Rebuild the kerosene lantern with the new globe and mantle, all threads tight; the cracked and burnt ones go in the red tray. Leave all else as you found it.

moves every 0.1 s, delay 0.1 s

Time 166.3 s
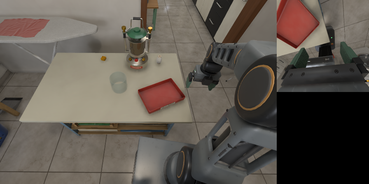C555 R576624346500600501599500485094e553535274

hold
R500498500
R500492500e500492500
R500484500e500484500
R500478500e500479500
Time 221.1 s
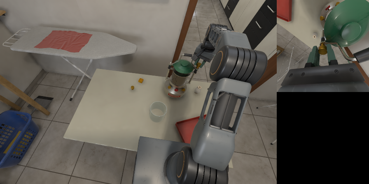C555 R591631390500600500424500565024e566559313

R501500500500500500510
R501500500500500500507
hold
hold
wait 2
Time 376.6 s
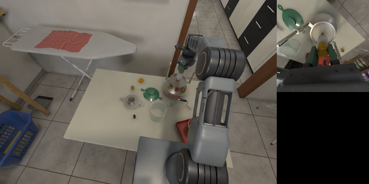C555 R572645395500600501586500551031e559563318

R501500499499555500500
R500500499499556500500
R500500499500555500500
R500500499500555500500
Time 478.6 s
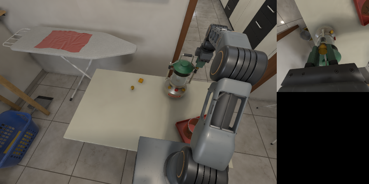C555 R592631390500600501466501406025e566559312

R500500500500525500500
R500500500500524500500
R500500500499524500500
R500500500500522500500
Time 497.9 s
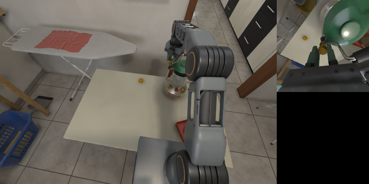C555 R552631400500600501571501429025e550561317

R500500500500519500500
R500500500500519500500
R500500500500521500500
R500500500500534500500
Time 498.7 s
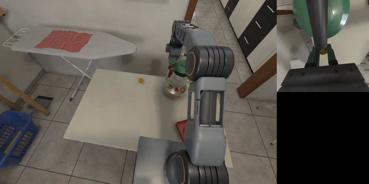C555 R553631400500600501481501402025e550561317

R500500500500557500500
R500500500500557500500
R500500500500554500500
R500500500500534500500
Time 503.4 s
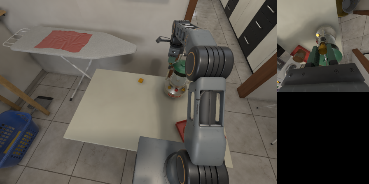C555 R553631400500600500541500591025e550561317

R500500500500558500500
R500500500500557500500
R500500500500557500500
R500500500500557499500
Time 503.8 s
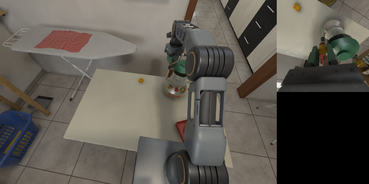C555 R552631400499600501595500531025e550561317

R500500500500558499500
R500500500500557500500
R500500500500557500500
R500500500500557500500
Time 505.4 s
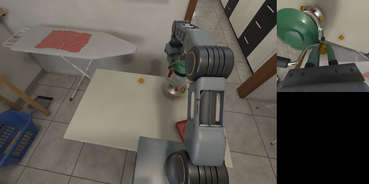C555 R552631400500600501406500465025e550561317

hold
R500500500500500500510
R500500500500500500507
hold
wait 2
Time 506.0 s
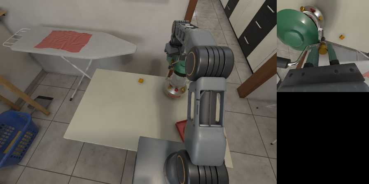C555 R552631400500600501406500466033e550561317

R501500500
R501500500500496500500
R500499500500477500500
R500499500500455500500
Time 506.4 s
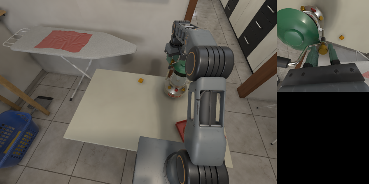C555 R553631400500600501408500461032e550561317

R500498500500444500500
R500498500500442500500
R500498500500442500500
R500499500500441500500
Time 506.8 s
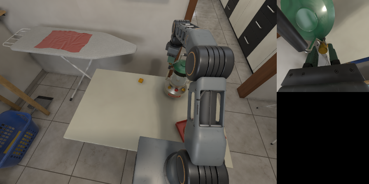C555 R553630400500600501464501407032e550561317

R500500500500441500500
R500500500500441500500
R500500500500442500500
R500500500500441500500
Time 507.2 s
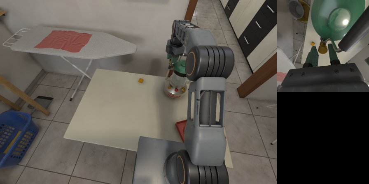C555 R553630400500600501546501411032e550561317

R500500500500441500500
R500500500500441500500
R500500500500442500500
R500500500500442500500
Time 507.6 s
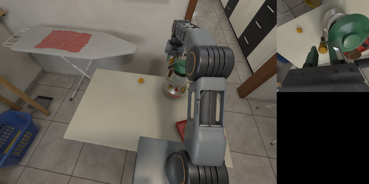C555 R552630400500600501597500477032e550561317

R500500499500441500500
R500500499500441500500
R500500500500442500500
R500500500499442500500
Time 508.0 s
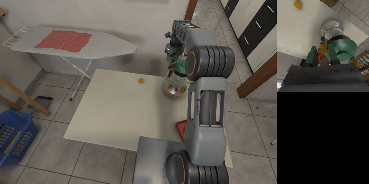C555 R552630399500600501582500557032e550561317

R500500500499441500500
R500500500500442500500
R500501500501441500500
R500501500501441500500
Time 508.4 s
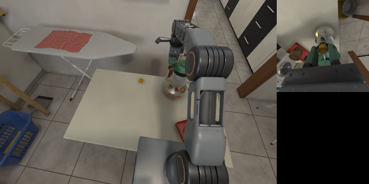C555 R552630399500600500511500599032e550561317

R500501500500442500500
R500501500500445500468
R500501500500465500500
R501501500500486500500
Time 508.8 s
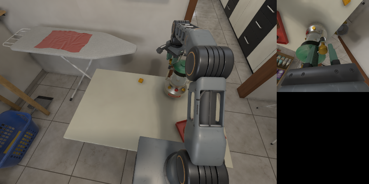C555 R552631400500600501437500577032e550561317

hold
R500500500
hold
R500500500500504500500
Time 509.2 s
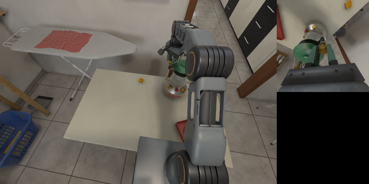C555 R553631400500600501433500574025e550561317

R500500500500523500500
R500500500500543500500
R500500500500553500500
R500500500500556500500
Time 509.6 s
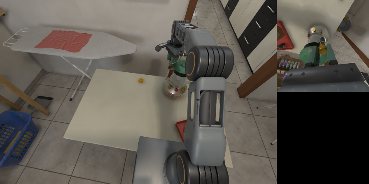C555 R552631400500600501468499595025e550561317

R500500500500556500500
R500500500500555500500
R500500500500556500500
R500500500500556500500
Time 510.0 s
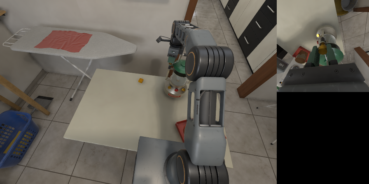C555 R552631400500600501547499588025e550561317

R500500500500556500500
R500500500500556500500
R500500500500556500500
R500500500500555500500
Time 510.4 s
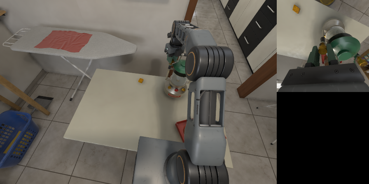C555 R552631400500600501596500527025e550561317

R500500500500555500500
R500500500500556500500
R500500500500556500500
R500500500500556500500
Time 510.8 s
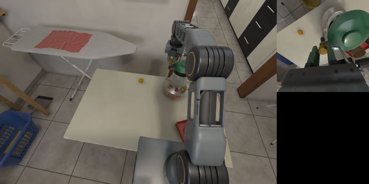C555 R552631400500600501586501449025e550561317

R500500500500556500500
R500500500500556500500
R500500500500556500500
R500500500500554500500
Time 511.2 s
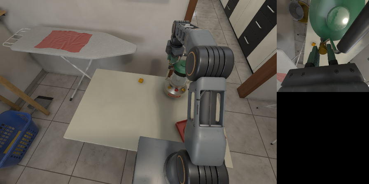C555 R552631400500600501522501402025e550561317

R500500500500543500500
R500500500500531500500
R500500500500525500500
R500500500500524500500
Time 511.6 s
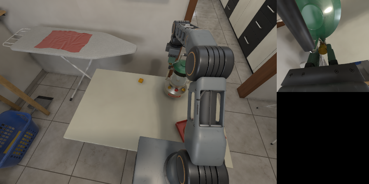C555 R553631400500600501465501406025e550561317

R500500500500524500500
R500500500500523500500
R500500500500515500500
hold
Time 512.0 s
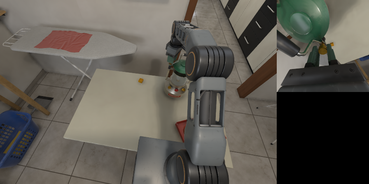C555 R553631400500600501437501422025e550561317

hold
R500500500500500500510
hold
hold
hold
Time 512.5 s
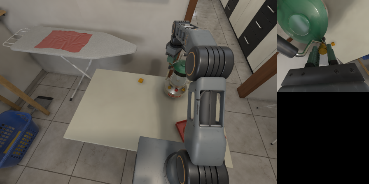C555 R552631400500600501436501423025e550561317

hold
hold
R500491500
R500482499500499500525
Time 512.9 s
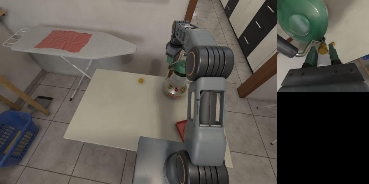C555 R552631400500600501436501423035e550561317

R497474494500496500500
R493472487500491500500
R487470476500486500500
R481469465500484500500
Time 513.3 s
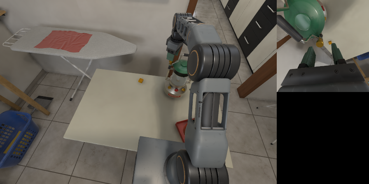C555 R550620396500600501443501418053e549557313

R477470456500483500500
R474474452500483500500
R474479450499483500500
R473482450499482500500
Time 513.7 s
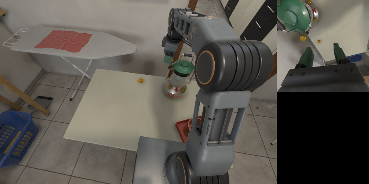C555 R540609378500600502465502406060e546543297

R477489456499483500500
R481494464499485500500
R487500477499488500500
R492504486500491500500
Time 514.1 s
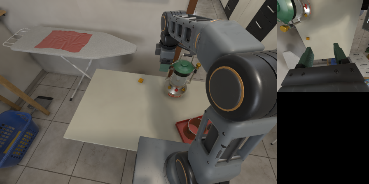C555 R531604361500600501487501401060e544536280

R496505493500495501500
R499504497
R500502499499500500500
hold
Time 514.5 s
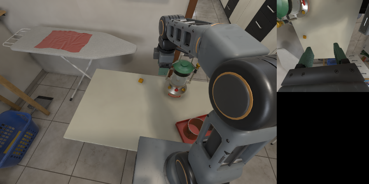C555 R530606358499600501494501400060e544535277

hold
hold
hold
hold
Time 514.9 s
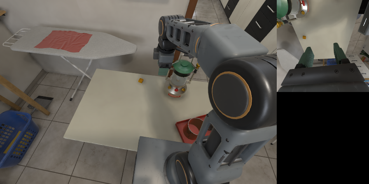C555 R530606358500600501494501400060e544535277

hold
hold
hold
hold
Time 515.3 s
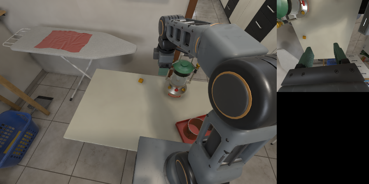C555 R530606358500600501494501400060e544535277

done
